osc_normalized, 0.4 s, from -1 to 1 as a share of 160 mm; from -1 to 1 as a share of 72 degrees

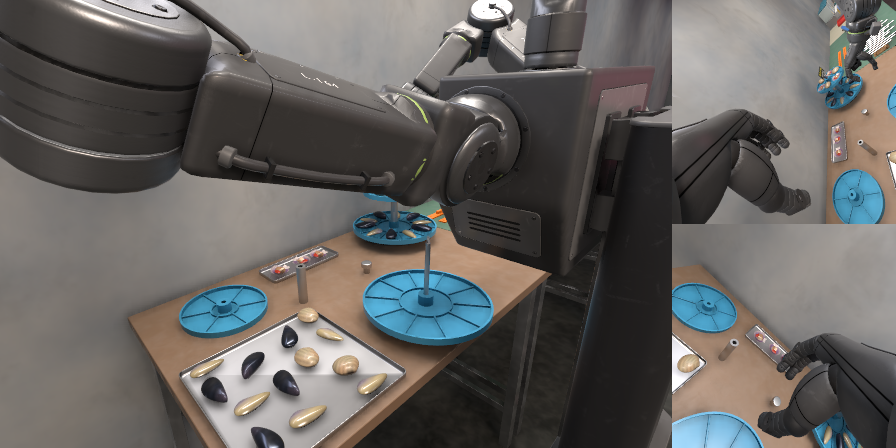R 412 -38 342, 0 0 -100, 100 3 0, 46, tips 13 10 104, 20 68 105, 5 68 105, -8 34 55, -18 33 50. L 430 377 563, 29 -17 -94, -48 83 -30, 50, tips 12 -8 104, 18 -70 106, 3 -70 105, -10 -71 102, -23 -73 92. Base. Camera -157 557 566, 71 -61 -35, -66 -75 -5

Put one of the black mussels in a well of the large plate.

[0.002, 0.000, -0.001, 0.000, 0.000, 0.000, -0.15, 0.000, 0.000, 0.000, 0.000, 0.000, 0.000, 0.000, 0.000, 0.000, 0.000, 0.000, 0.000, 0.000, 0.000, 0.000, 0.291, -0.190, -0.605, -0.070, 0.084, 0.004, -0.24, 0.000, 0.000, 0.000, 0.000, 0.000, 0.000, 0.000, 0.000, 0.000, 0.000, 0.000, 0.000, 0.000, 0.000, 0.000, 0.000, 0.000, 0.000]
